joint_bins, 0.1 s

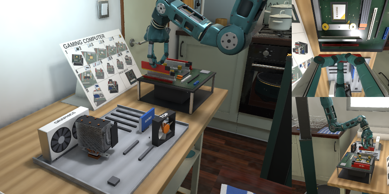R joints 36 9 108 -16 -81 -156, 383 -260 184, 1 1 -100, -46 89 1, 1, tips 0 -5 148, 6 3 152, -12 7 152. Torso joints 824. Base. Camera 434 757 488, -1 -91 -41, -100 1 0

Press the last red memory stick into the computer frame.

129 126 122 128 136 129 67 128 128 128 128 128 128 128 128 128 128 128 128 128
